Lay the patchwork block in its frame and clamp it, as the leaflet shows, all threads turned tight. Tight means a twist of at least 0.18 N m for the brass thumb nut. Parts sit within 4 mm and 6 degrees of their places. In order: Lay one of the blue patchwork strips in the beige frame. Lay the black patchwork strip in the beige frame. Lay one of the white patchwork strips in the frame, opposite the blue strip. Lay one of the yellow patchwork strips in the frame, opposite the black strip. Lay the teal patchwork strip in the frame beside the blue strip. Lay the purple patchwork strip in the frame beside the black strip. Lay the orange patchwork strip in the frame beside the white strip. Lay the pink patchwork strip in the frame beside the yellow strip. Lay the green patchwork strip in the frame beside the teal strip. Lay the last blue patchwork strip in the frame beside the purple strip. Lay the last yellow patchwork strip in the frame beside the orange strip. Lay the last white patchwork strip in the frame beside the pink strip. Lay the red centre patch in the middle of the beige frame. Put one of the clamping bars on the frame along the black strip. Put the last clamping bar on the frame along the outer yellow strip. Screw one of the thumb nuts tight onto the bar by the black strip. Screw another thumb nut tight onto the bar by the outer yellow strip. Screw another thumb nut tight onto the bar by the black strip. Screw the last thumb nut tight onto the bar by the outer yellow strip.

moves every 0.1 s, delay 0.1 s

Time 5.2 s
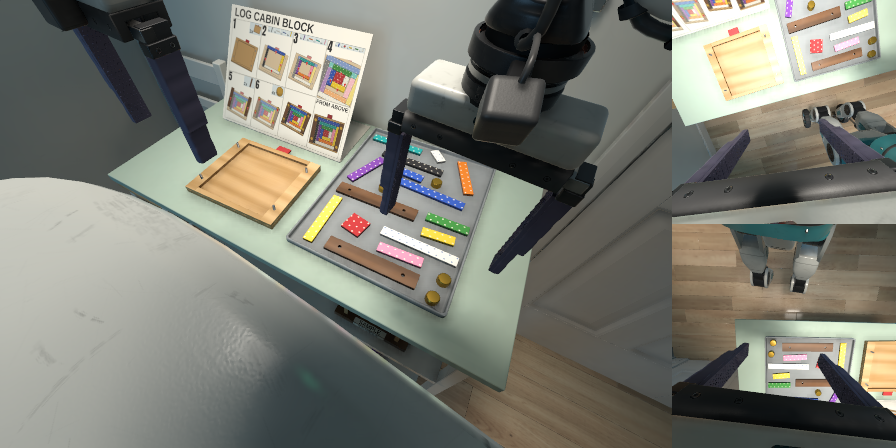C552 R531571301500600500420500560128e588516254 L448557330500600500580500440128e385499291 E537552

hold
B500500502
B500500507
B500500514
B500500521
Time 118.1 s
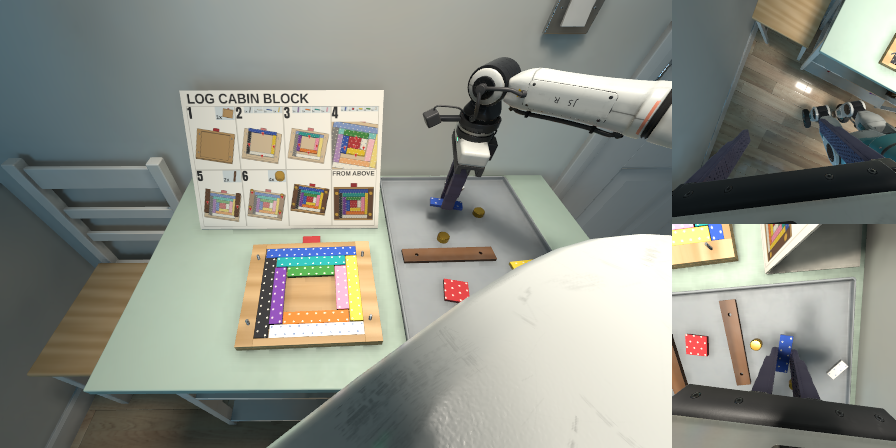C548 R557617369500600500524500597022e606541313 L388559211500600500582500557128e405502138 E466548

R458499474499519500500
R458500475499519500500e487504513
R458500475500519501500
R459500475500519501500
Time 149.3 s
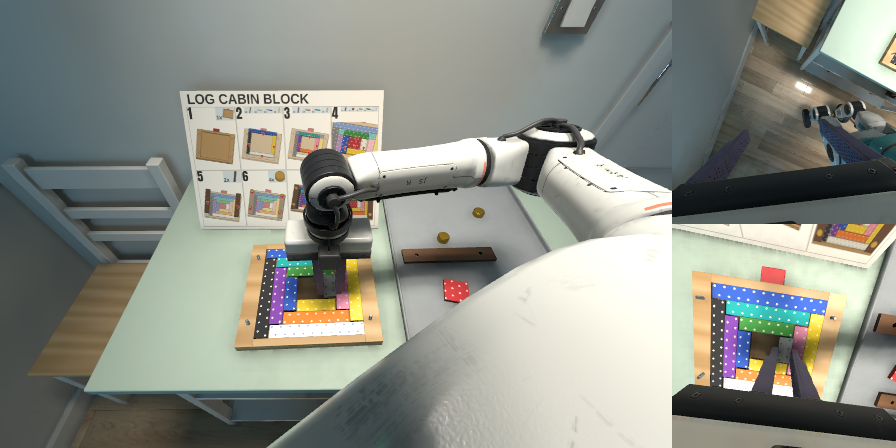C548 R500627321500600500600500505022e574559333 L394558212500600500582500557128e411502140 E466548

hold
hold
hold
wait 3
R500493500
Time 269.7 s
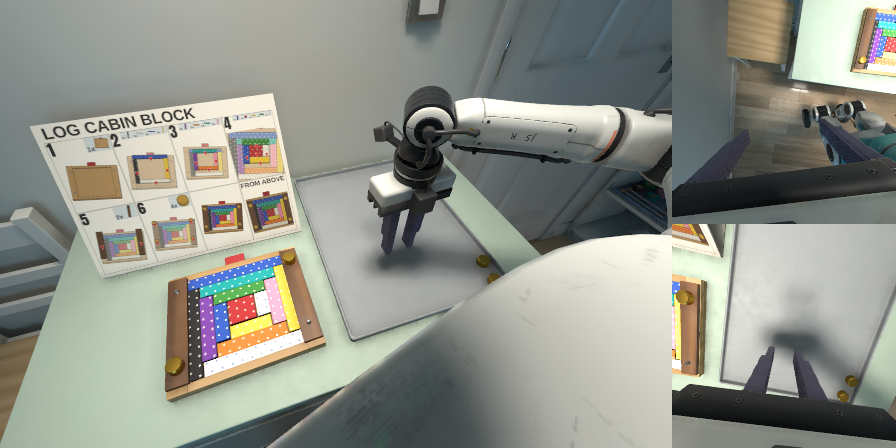C548 R533618338500600500591500540035e605550319 L392562213500600500582500557128e409506141 E466548

R521500501500481500500
R521500501500481500500
R522500500500481500500
R522500500500481500500
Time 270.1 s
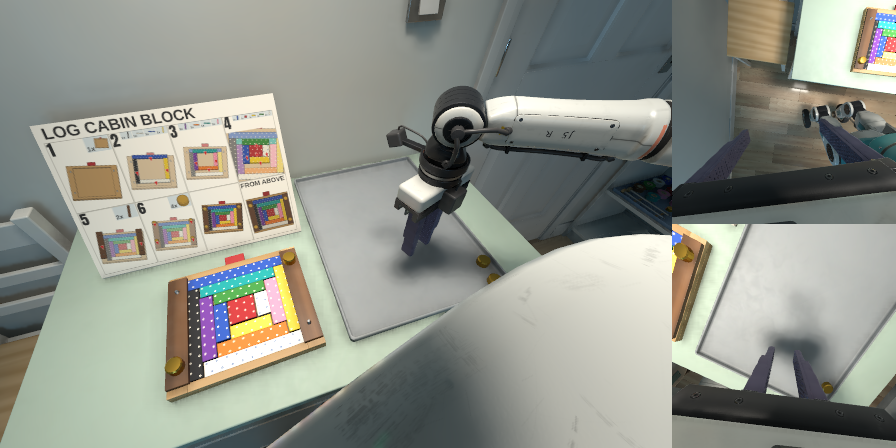C548 R542618338500600500576500565035e612544312 L392562213500600500582500557128e409506141 E466548

R522500501500481500500
R521500501500481500500
R521500501500481500500
R521500501500481499500
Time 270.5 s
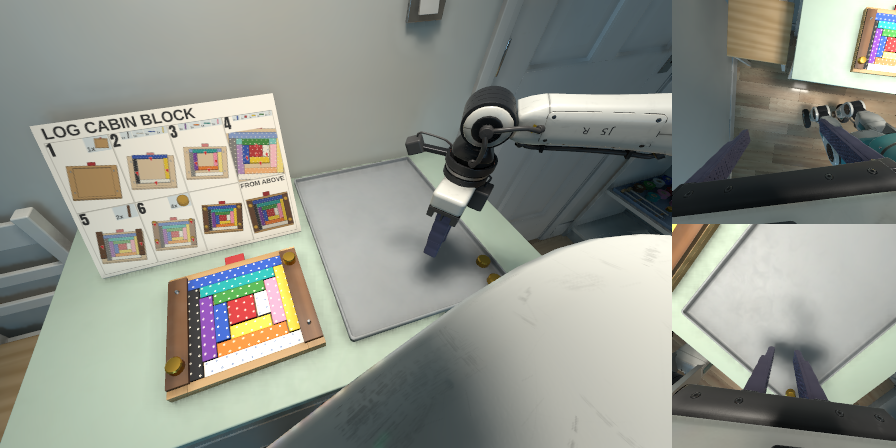C548 R552619339500600500554500584035e618538305 L392562213500600500582500557128e409506141 E466548

R522500500500482499500
R522500500500481500500
R522500501500481500500e508490484
R521500501500481500500
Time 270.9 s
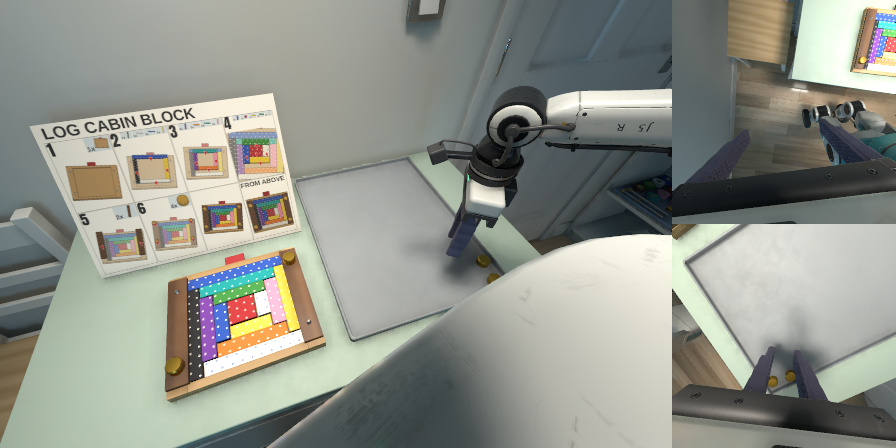C548 R561619339500600500528500596035e622532298 L392562213500600500582500557128e409506141 E466548

R521501501500481500500
R522502500500481499500
R521503500500481500500
R521504500500481500500
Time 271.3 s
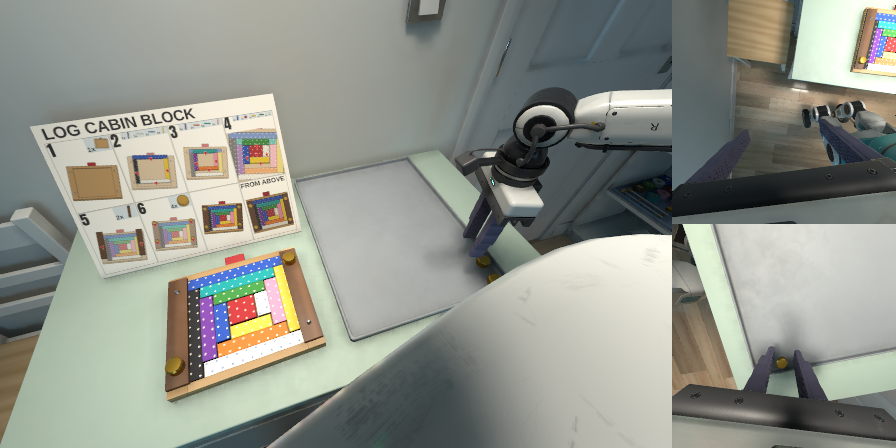C548 R570619339500600500500500600035e624528292 L392562213500600500582500557128e409506141 E466548

R520507501500481500500
R517511501500482500500
R510514500500489499500
R504514500
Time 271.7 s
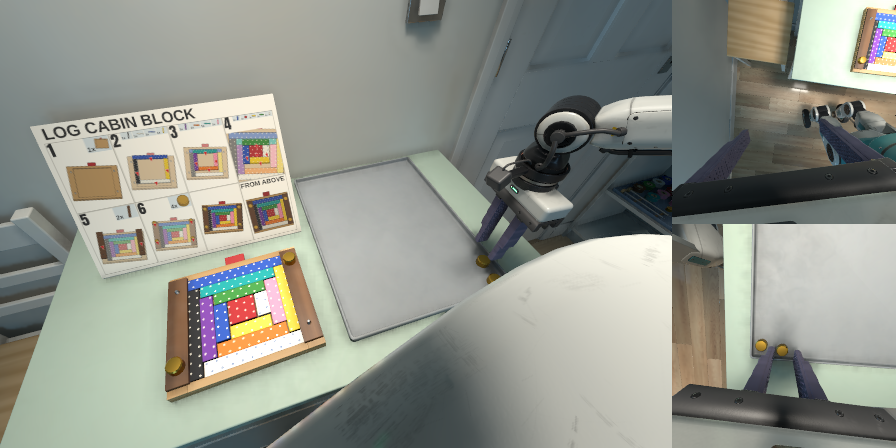C548 R579622339499600500472500596035e625525288 L392562213500600500582500557128e409506141 E466548

R501510500
hold
hold
hold
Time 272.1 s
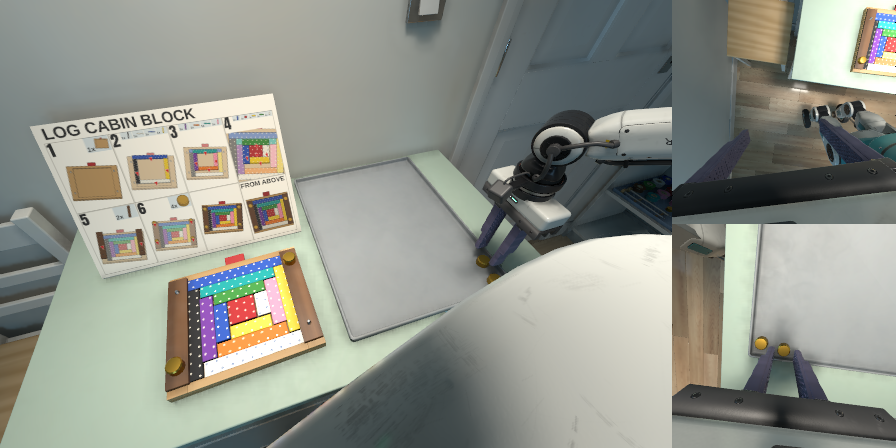C548 R580626339500600500469500595035e625525289 L392562213500600500582500557128e409506141 E466548

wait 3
R500504500
R500508500
R500512500
R500513500
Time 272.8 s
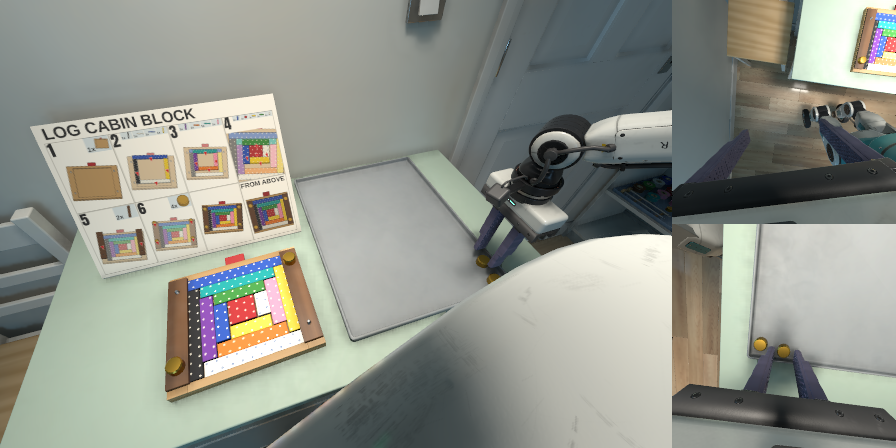C548 R580629339500600500469500595035e625526290 L392562213500600500582500557128e409506141 E466548

R500511500
R500508500
R500505500
hold
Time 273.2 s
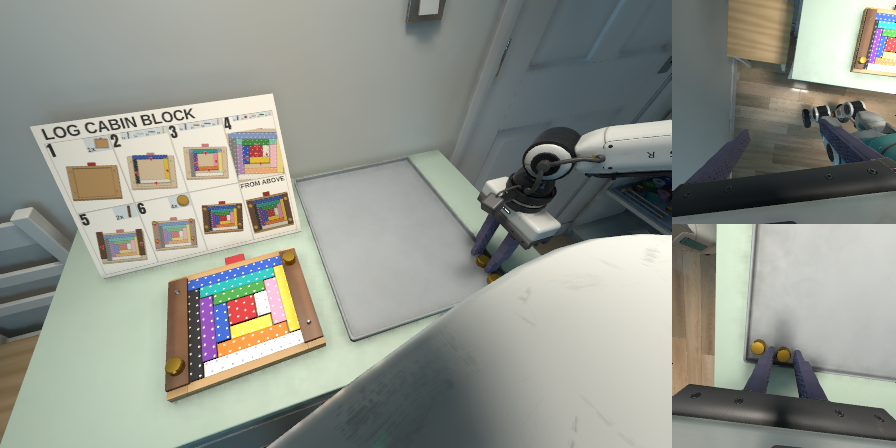C548 R580633339500600500469500595035e624527292 L392562213500600500582500557128e409506141 E466548

hold
R500500500500500500465
hold
hold
hold
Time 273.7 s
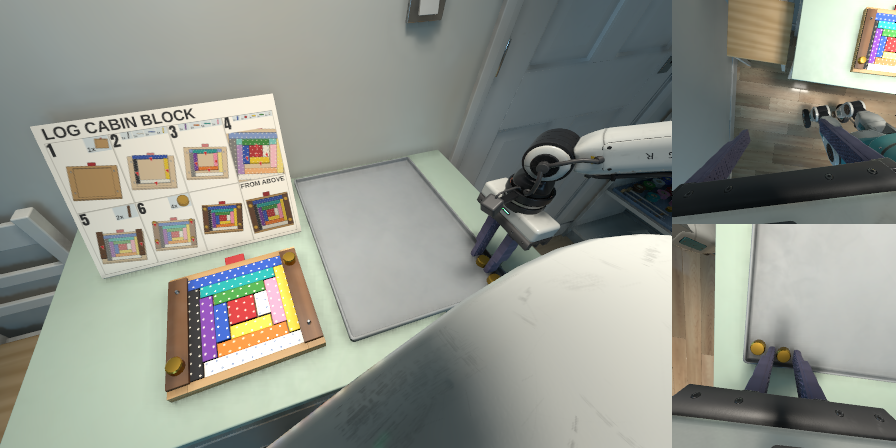C548 R580633339500600500469500595025e624527292 L392562213500600500582500557128e409506141 E466548

hold
hold
R499491500
R498482500500499500500
R494475499500495500500e503499492
